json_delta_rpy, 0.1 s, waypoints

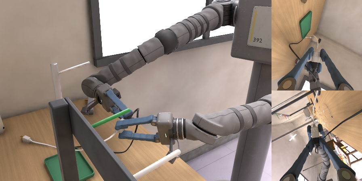R 695 -244 155, 25 96 -9, -29 -1 -96, 20. L 745 -222 139, 48 -87 -15, 31 0 95, 25. Camera 1201 241 575, -68 -60 -42, -66 75 -1

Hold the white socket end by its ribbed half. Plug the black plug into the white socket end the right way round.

{"right": {"position": {"x": -12.0, "y": 5.0, "z": 4.2}, "rotation": {"roll": -0.1, "pitch": -0.3, "yaw": -0.7}, "grip": 0.01}, "left": {"position": {"x": -7.6, "y": -4.9, "z": 3.6}, "rotation": {"roll": -0.7, "pitch": 0.2, "yaw": -1.4}, "grip": 0.00}}
